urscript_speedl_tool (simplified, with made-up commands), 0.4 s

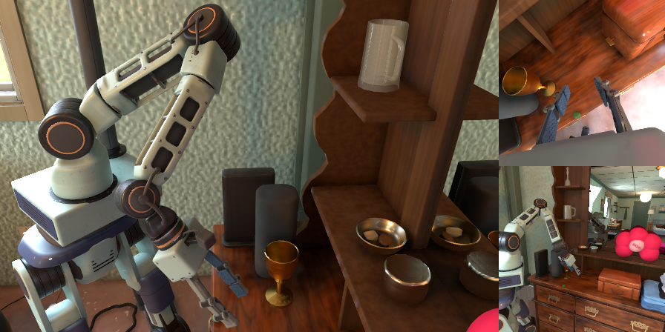R -30 604 543, 58 81 -8, -25 8 -97, 60. Camera 744, 0 48 88, 100 0 0

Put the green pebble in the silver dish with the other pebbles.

speedl(in_tool([-0.099, -0.061, 0.046, 0.32, 0.03, -0.58]), a=5)
rq_move(144)
